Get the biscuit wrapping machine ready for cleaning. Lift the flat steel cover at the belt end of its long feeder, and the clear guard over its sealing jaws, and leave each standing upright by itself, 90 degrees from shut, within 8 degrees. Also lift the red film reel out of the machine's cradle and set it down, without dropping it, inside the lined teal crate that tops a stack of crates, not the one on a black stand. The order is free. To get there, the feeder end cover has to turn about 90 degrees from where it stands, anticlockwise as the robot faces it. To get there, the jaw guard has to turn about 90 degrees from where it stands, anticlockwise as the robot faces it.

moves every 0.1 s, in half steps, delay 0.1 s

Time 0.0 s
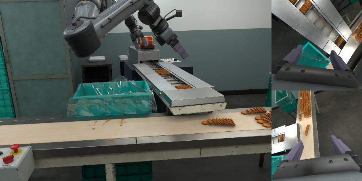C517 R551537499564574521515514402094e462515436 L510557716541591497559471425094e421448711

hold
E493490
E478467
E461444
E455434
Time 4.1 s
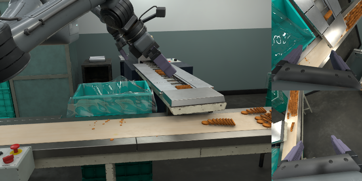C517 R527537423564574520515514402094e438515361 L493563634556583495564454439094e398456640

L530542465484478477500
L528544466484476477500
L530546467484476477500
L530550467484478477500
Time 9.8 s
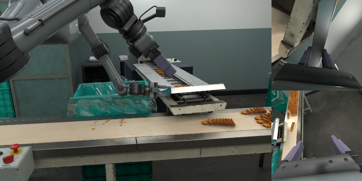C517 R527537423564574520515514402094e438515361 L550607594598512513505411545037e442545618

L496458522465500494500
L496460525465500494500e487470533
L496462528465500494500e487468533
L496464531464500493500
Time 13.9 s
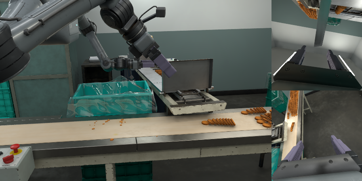C517 R527537423564574520515514402094e438515361 L526567621600503505495494600071e418508644

L515452484531510513500
L523462484532510514500
L526470484533512513500
L530474486533512513503
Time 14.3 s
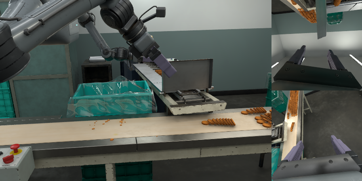C517 R527537423564574520515514402094e438515361 L530558618599512498505470595074e417496646

L532476484532510514500
L533476486532510514500
L532478487532512514500
L532478487532512514503
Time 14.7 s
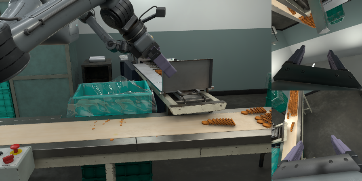C517 R527537423564574520515514402094e438515361 L537553614597523495517449584077e417491647

L532476487532510514500
L532476487533510516500
L532478487533510516500
L532478487532510514503
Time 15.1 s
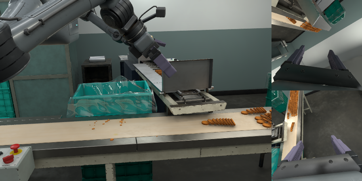C517 R527537423564574520515514402094e438515361 L544548612593535495529432567080e419489647

L532478487532512514500
L532478487532512514500
L532478487532510514500
L532478487532510514503
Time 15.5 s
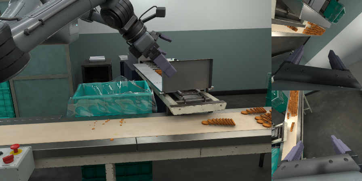C517 R527537423564574520515514402094e438515361 L551543609589546497542421546083e424493647

L530478489533510516500
L530478489533510516500
L533476489532510514500e561522487
L532476490532512514504
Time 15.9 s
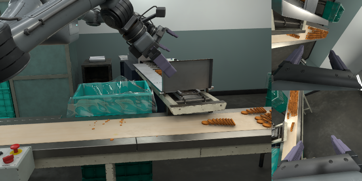C517 R527537423564574520515514402094e438515361 L558538606583555503553418522086e435499645

L532478490535512514500
L530480489533510516500
L530476489532510514500
L532476490533510513503
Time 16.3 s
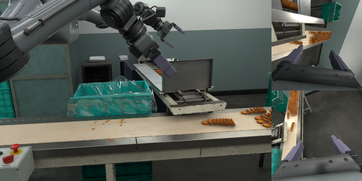C517 R527537423564574520515514402094e438515361 L565533604578562511563422496090e450502639

L532476490533510513500
L532476490532510514500
L529478493529508514500
L524480494526506511500
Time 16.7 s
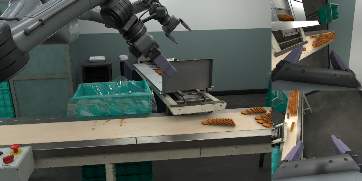C517 R527537423564574520515514402094e438515361 L572527602572566521569433473093e465500632

L514488495517504506500
L506494497
L501500501501500501500
hold
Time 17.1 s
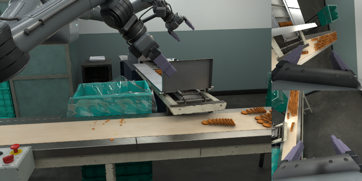C517 R527537423564574520515514402094e438515361 L574526601571566524570437466093e470499629

hold
L499500499 B501501500
B502503501
B504507502
B506510504
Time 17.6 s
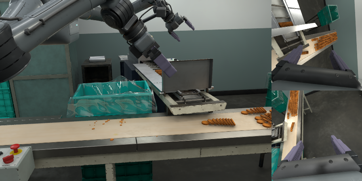C517 R527537424564574520515514402094e438515361 L574526602571566525570437466093e470499630

B508513505
B510517506
B511520506
B513523507
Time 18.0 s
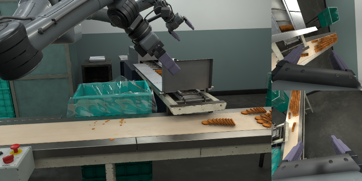C517 R532537433564574521517514402094e445515370 L576526612570566526571437467093e471499639

B515526509
B517529510
B519532511
B520535511
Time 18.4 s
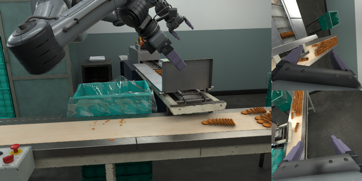C517 R539537449563574523519514403094e455515385 L578526629570566528572437469093e473499654

B522537512
B523540514
B525543515
B526546515
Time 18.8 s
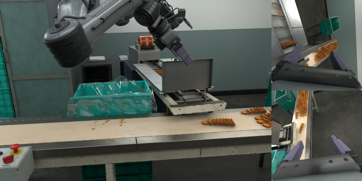C517 R550537472562574526523514404094e468515405 L581526653568566530573437472093e475499675

B527547516
B529549517
B530552517
B531554517
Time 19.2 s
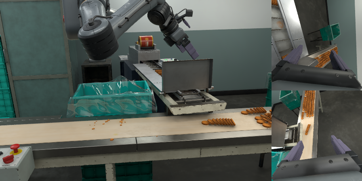C517 R561537501561574529528514405094e483515431 L583526684567566534574437476093e477499701

B532556519
B533557519
B534558520
B534560520
